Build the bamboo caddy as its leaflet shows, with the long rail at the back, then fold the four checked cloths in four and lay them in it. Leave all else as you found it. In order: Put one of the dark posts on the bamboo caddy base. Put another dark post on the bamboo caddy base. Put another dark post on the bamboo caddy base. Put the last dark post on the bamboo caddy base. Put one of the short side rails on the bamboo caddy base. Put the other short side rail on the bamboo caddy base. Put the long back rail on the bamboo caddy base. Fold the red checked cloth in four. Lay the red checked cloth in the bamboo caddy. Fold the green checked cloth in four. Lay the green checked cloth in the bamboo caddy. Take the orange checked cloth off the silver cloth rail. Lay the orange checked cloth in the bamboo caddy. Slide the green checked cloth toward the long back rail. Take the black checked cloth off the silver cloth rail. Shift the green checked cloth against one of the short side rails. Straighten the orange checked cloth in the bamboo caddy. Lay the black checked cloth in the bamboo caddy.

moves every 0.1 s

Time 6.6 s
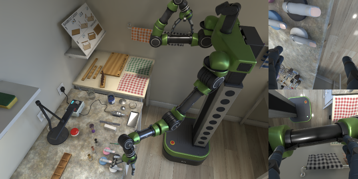C547 R594669559500600500402500521126t500425646i512574647m488574647e548694568 L484800353460588473591533475126t500575645i512426647m488426647e565754415

R502500501 L501499501
R502497501 L501496501
R502490501e500492500 L501489501e499490500
R501480501e500482500 L501479500e499481500
R502472501e500474500 L501471500e499473500
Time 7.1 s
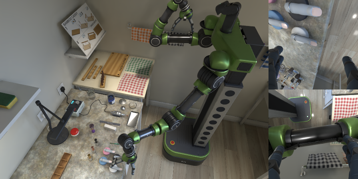C547 R594668559500600500402500521126t500425646i512574647m488574647e548691568 L484799354460588473591533475126t500575645i512426647m488426647e565752415

R502470501e500471500 L502468500e499470500
R502472501e500474500 L502470501e499470500
R501479501e501481500 L501477501e499474500
R501488501
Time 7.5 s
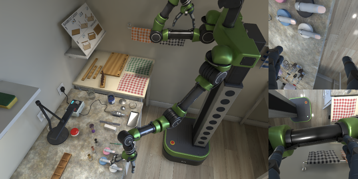C547 R594659559500600500402500521126t500425646i512574647m488574647e548682568 L484790353460588473591533475126t500575645i512426647m488426647e565743415

hold
hold
hold
hold
hold
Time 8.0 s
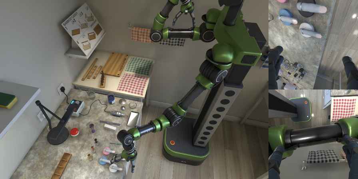C547 R594657559500600500402500521126t500425646i512574647m488574647e548681568 L483788353460588473591533475126t500575645i512426647m488426647e565741415

B504495507
B513487521
B523476537
B532468551
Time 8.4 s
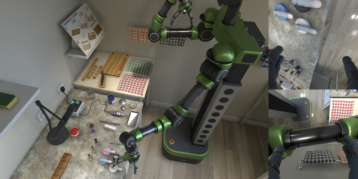C547 R588656561500600501401500515126t500425646i512574647m488574647e541682569 L489788349462588471592534480126t500575645i512426647m488426647e566741416

B540461561
B545457569
B546456572
B544458570
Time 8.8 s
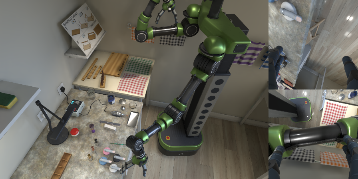C547 R560657570501600500400500496126t500425646i512574647m488574647e514682566 L503787343468588464594533498126t500575645i512426647m488426647e568741422

B541461564
B534467555
B526474542
B516484526
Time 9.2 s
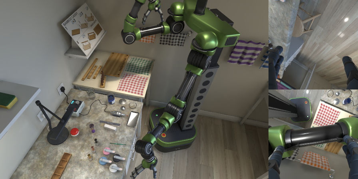C547 R539657571501600500402501481126t500425646i512574647m488574647e492681560 L517788338474588460594533512126t500575645i512426647m488426647e569741426

B507493511
hold
hold
hold
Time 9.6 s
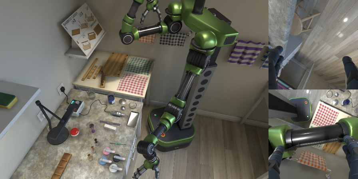C547 R536656570500600500402500478126t500425646i512574647m488574647e490681559 L521788337475588459593533515126t500575645i512426647m488426647e569741427

hold
hold
hold
hold
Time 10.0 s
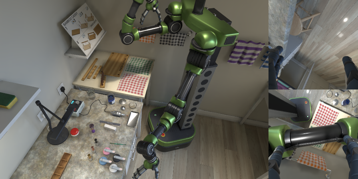C547 R535657570500600500402500478126t500425646i512574647m488574647e490681559 L520788337475588459593533515126t500575645i512426647m488426647e569741427

hold
hold
hold
hold
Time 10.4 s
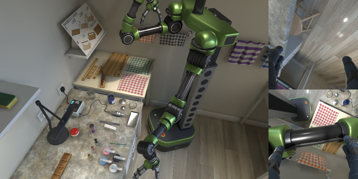C547 R535657570500600500402500478126t500425646i512574647m488574647e490681559 L520788337475588459593533515126t500575645i512426647m488426647e569741427

hold
hold
B501499500
B504494500
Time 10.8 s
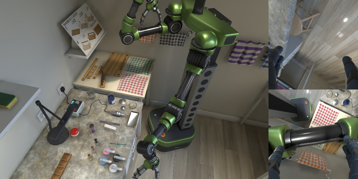C547 R535657570500600500402500478126t500425646i512574647m488574647e490681559 L520788337475588459593533515126t500575645i512426647m488426647e569741427

B509487499
B510485499
hold
B502497500
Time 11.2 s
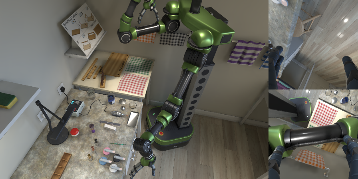C547 R530657576501600500402501478126t500425646i512574647m488574647e485682564 L515787342475588459593533515126t500575645i512426647m488426647e564741431

hold
B501499501
B501498500
B502496500
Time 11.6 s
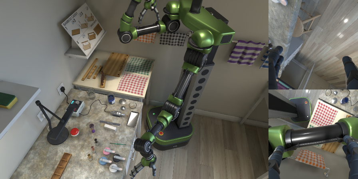C547 R532656574500600500402500478126t500425646i512574647m488574647e485681563 L516788341475588459593534515126t500575645i512426647m488426647e564741431

B503495499
B504495500
B504494500
B505494500
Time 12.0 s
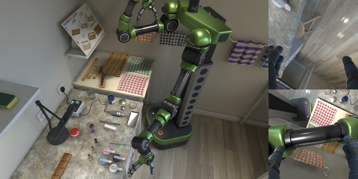C547 R528657577500600500402500478126t500425646i512574647m488574647e483681565 L513787344475588459593533515126t500575645i512426647m488426647e562741433

B505493500
B505493500
B505492499
B506492499
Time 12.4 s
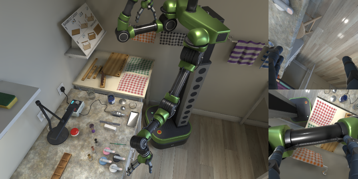C547 R526657578500600500402500478126t500425646i512574647m488574647e481681568 L511788345475588459593533515126t500575645i512426647m488426647e559741435

B506491499
B506491500
B506491500
B506491500
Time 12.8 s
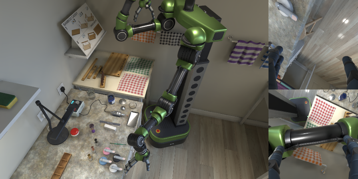C547 R523657582500600500402500478126t500425646i512574647m488574647e477681571 L507788349475588459593533514126t500575645i512426647m488426647e556741439

B506491499
B506490499
B507491500
B507491500
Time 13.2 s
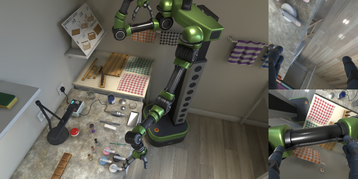C547 R520657585500600500402500479126t500425646i512574647m488574647e474681575 L504788352475588459593533514126t500575645i512426647m488426647e552741442

B506491500
B505491499
B505492500
B506493500
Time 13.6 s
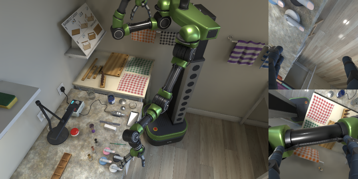C547 R516657589500600500402500479126t500425646i512574647m488574647e471681578 L500788355475588459593533514126t500575645i512426647m488426647e549741445

B505493500
B505493499
B504493499
B504494500
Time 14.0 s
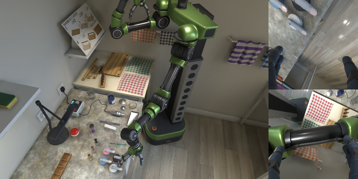C547 R514657591500600500402500479126t500425646i512574647m488574647e468681580 L497788358475588459593533514126t500575645i512426647m488426647e546741447

B503495500
B503496500
B502497500
B502498500
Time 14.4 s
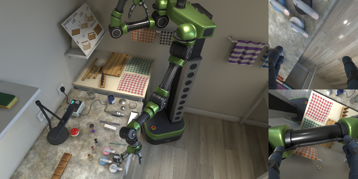C547 R512657593500600500402500479126t500425646i512574647m488574647e467681582 L495788359475588459593533514126t500575645i512426647m488426647e545741449

hold
hold
hold
hold
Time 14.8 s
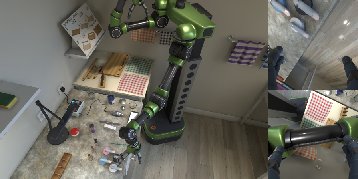C547 R512657593500600500402500479126t500425646i512574647m488574647e466681582 L495788360475588459593533514126t500575645i512426647m488426647e544741449

hold
hold
hold
hold
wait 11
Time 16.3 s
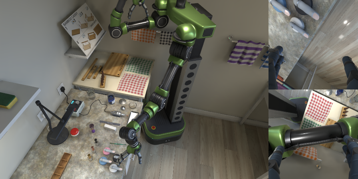C547 R512657593500600500402500479126t500425646i512574647m488574647e466681582 L495788360475588459593533514126t500575645i512426647m488426647e544741449

R503497501500499496500
R505493500499497491500t500501500
R507488498499496485500t500504502i500497501m500497501
R509483497499495480500t500501500i500499500m500499500
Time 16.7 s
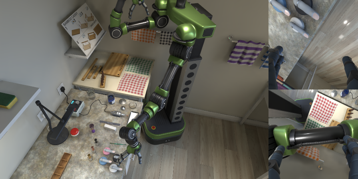C547 R513655592507600500403507477126t500426646i512573647m488573647e466682582 L495788360475588459593533514126t500575645i512426647m488426647e544741449

R509480495498494477500t500503501i500497501m500497501
R508477495498494475500t500500499i500499499m500499499
R507476494497495475500t500502501i500498501m500498501
R505474494497495475500t500500499i500500499m500500499
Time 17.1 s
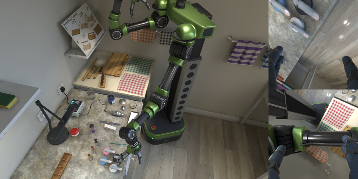C547 R516648590532595499409530471125t500428646i512571647m488571647e467685582 L495788360475588459593533514126t500575645i512426647m488426647e544741449

R503473494497496475500t500503501i500498501m500498501
R501472493496496474500t500500499i500499499m500499499
R499471492496497474500t500502501i500498501m500498501
R497470492496498474500t500500499i500500499m500500499
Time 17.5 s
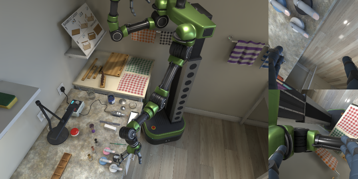C547 R517638587559580498424555465122t500430647i512569647m488569647e468688582 L495788360475588459593533514126t500575645i512426647m488426647e544741449

R495469491496498475500t500503501i500498501m500498501
R493468491495499475500t500500499i500500499m500500499
R491468490495500475500t500502501i500498501m500498501
R489468490495500474500t500500499i500500499m500500499
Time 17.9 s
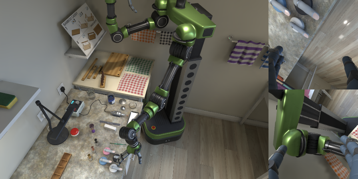C547 R515628584579562495442571461119t500432647i512568647m488568647e468691582 L495788360475588459593533514126t500575645i512426647m488426647e544741449

R487468489495501474500t500503501i500498501m500498501
R484469489495502474500t500500499i500499499m500499499
R482469488495503474500t500503501i500497501m500497501
R480469487496503475500t500500499i500499499m500499499
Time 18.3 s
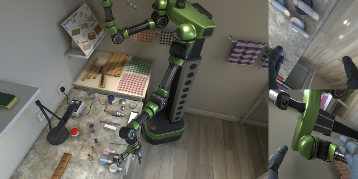C547 R510618580592537491462582458115t500434647i512565648m488565648e469695582 L495788360475588459593533514126t500575645i512426647m488426647e544741449

R478470487495504475500t500503500i500498500m500498500
R477470486495505475500t500500499i500500499m500500499
R476471486495506475500t500503500i500497500m500497500
R475472486495506475500t500500499i500499499m500499499
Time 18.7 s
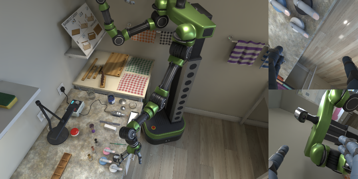C547 R504609575598515486480587455111t500435646i512564647m488564647e470699582 L495788360475588459593533514126t500575645i512426647m488426647e544741449

R474473485495507475500t500503500i500498500m500498500
R474475485496508475500t500500499i500500499m500500499
R473476485496509476500
R473477485496510476500t500500499i500499500m500499500
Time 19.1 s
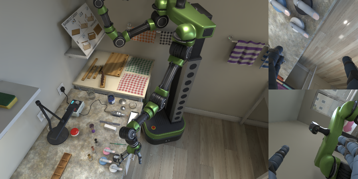C547 R494599569596485477502587451109t500437645i512562646m488562646e472703582 L495788360475588459593533514126t500575645i512426647m488426647e544741449

R473478486496510476500t500501500
R473479486496511476500i500498501m500498501
R473480486497512477500t500502500i500498500m500498500
R473482486497513477500i500499500m500499500
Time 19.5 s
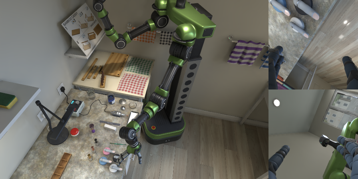C547 R486593565588463469516583447106t500438645i512561647m488561647e474707582 L495788360475588459593533514126t500575645i512426647m488426647e544741449

R473484486498513478500t500505501i500497500m500497500
R473486487498514478500t500503500i500497500m500497500
R472488487499514478500t500506501i500496501m500496501
R473489488499515478500t500502500i500497500m500497500
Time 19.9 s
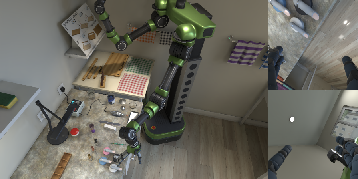C547 R476588559569442457528576442097t500443646i512557647m488557647e476712583 L495788360475588459593533514126t500575645i512426647m488426647e544741449

R473492489500515478500t500504500i500496500m500496500
R475494490501515479500t500501500i500498500m500498500
R475497490501516479500t500504500i500498500m500498500
R476499491502516479500t500509500i500494500m500494500
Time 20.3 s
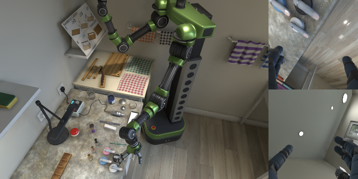C547 R467585555546429447535569437090t500447646i512554647m488554647e479716583 L495788360475588459593533514126t500575645i512426647m488426647e544741449

R477502493503516479500t500501500i500499500m500499500
R477505494504516480500t500506500i500494500m500494500
R478508495504516480500t500498500i500499500m500499500
R478511496505517480500t500500499i500498500m500498500
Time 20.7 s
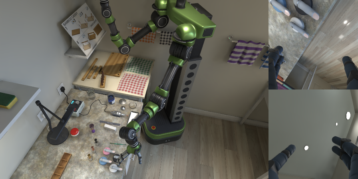C547 R459587552520424438538564433082t500451646i512549647m488549647e482721583 L495788360475588459593533514126t500575645i512426647m488426647e544741449

R479515497505516480500t500498500
R478518497506516481500i500501500m500501500
R479521498507516481500t500504500i500497500m500497500
R479522499508515482500t500502500i500498500m500498500
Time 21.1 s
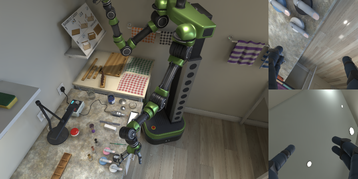C547 R451593550493427432539560431080t500451646i512548647m488548647e485726584 L495788360475588459593533514126t500575645i512426647m488426647e544741449

R486518500506511486500t500505500i500496500m500496500
R492511501t500499500i500499500m500499500
Rt500499500
Ri500501500m500501500
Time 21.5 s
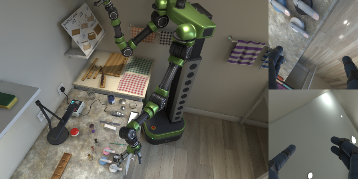C547 R447596550481431430540559430078t500452646i512547647m488547647e487728584 L495788360475588459593533514126t500575645i512426647m488426647e544741449

hold
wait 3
R502499504
R503499504
hold
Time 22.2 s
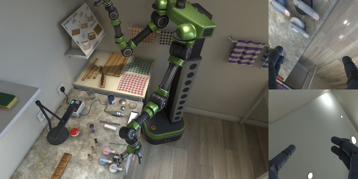C547 R447596550481431430540559430079t500452646i512547647m488547647e487728584 L495788360475588459593533514126t500575645i512426647m488426647e544741449

R502499503
hold
hold
R494509502503504495500t500501500
R487520501506508489500t500505500i500497500m500497500
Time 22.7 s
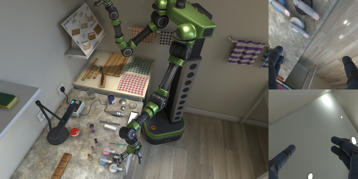C547 R447598551478432430540559430078t500452646i512547647m488547647e487729584 L495788360475588459593533514126t500575645i512426647m488426647e544741449

R481530501509512484500t500503500
R479536501510513481500t500505500i500495500m500495500
R478540501511513481500t500501500i500498500m500498500
R477544501512513480500t500505500i500497500m500497500
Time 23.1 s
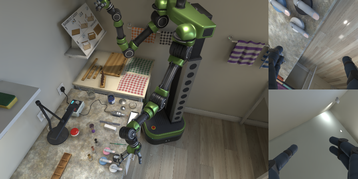C547 R440607550460444428542559431070t500456646i512543647m488543647e490732585 L495788360475588459593533514126t500575645i512426647m488426647e544741449

R477546501513512481500t500501500i500500499m500500499
R478549502513511480500t500504500i500497500m500497500
R479551502514510480500t500500499i500498500m500498500
R479553502514510480500t500501500i500499500m500499500
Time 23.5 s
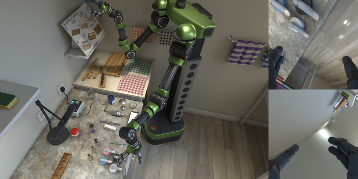C547 R431625550439467428547559434065t500459645i512541647m488541647e494736586 L495788360475588459593533514126t500575645i512426647m488426647e544741449

R480555503515509481500i500498500m500498500
R481557503515509480500i500499500m500499500
R483558504516508480500t500504500i500497500m500497500
R485559504516507480500t500502500
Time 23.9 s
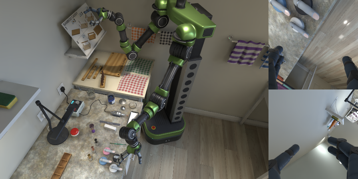C547 R425643551428493431553559439061t500461646i512539647m488539647e498740586 L495788360475588459593533514126t500575645i512426647m488426647e544741449

R488560505516506480500t500504500i500496500m500496500
R490561506516506480500t500501500i500498500m500498500
R493561507516505480500
R496561508516505479500t500501500
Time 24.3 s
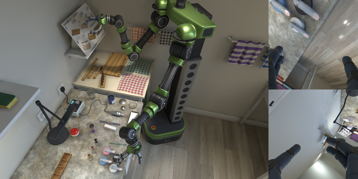C547 R421663552425520436562556445058t500463646i512537647m488537647e501743587 L495788360475588459593533514126t500575645i512426647m488426647e544741449

R500560509516504479500t500501500i500499500m500499500
R503561510516503479500
R506560511516502480500t500504500i500497500m500497500
R508560512516502480500t500501500
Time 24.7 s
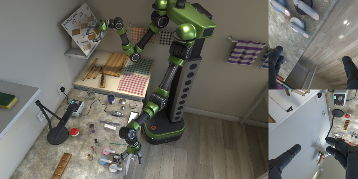C547 R422682555431546444572551452054t500465646i512535647m488535647e504745588 L495788360475588459593533514126t500575645i512426647m488426647e544741449

R511559513516501480500t500504500i500497500m500497500
R514558514517501480500t500501500i500499500m500499500
R517557514517500480500i500499500m500499500
R519557515518499480500t500501500
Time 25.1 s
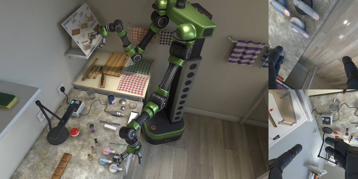C547 R426701559442568455581542460051t500467646i512534647m488534647e508748589 L495788360475588459593533514126t500575645i512426647m488426647e544741449

R520556516518498480500t500501500i500498500m500498500
R520556517519497481500t500502500i500497500m500497500
R519555517519496483500t500504499
R517557516519495484500t500502500i500497500m500497500
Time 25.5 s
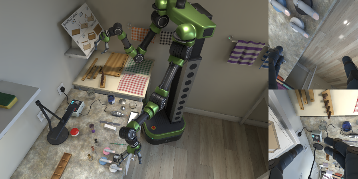C547 R432719564459586469590532470045t500469645i512531647m488531647e512751590 L495788360475588459593533514126t500575645i512426647m488426647e544741449

R513560514519494483500t500504499i500497499m500497499
R510564512518494482500t500501500i500498500m500498500
R508567510517494481500
R508568509516495481500
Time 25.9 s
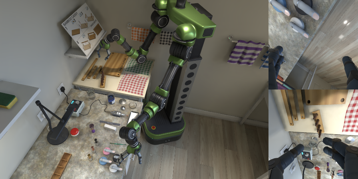C547 R435736567475595483596521480042t500471645i512529647m488529647e518754592 L495788360475588459593533514126t500575645i512426647m488426647e544741449

R509564509514495482500i500499500m500499500
R509558509512496483500
R509548508510496486500i500499500m500499500
R508537507507497489500
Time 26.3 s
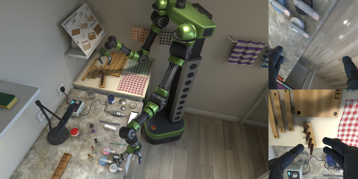C547 R439757570496600497599504487041t500471645i512529647m488529647e522756593 L495788360475588459593533514126t500575645i512426647m488426647e544741449

R506523504
R504512503502499497500
R502504502
hold
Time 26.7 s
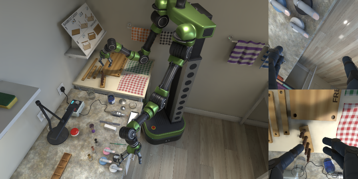C547 R440761571500600500599500488041t500471645i512528647m488528647e523756593 L495788360475588459593533514126t500575645i512426647m488426647e544741449

hold
hold
hold
hold
R500500500
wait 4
R496504502t500502500i500498500m500498500
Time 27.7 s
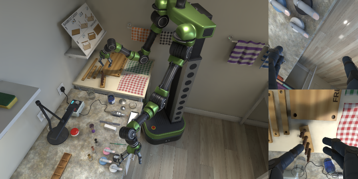C547 R440762571500600500599500488041t500471645i512528647m488528647e523756593 L495788360475588459593533514126t500575645i512426647m488426647e544741449

R491511503t500505499i500495499m500495499
R484519505t500502500i500498500m500498500
R479526506500500500500t500506499i500495499m500495499
R477531506t500501500i500499500m500499500
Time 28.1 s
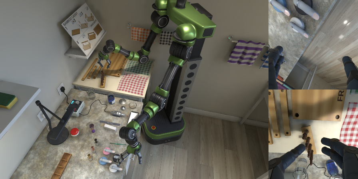C547 R436766572500600500599500488033t500475645i512525646m488525646e523756594 L495788360475588459593533514126t500575645i512426647m488426647e544741449

R478535506t500504499i500496499m500496499
R483538505t500500501i500500501m500500501
R489540504t500503500i500497500m500497500
R495539502t500500501i500500501m500500501
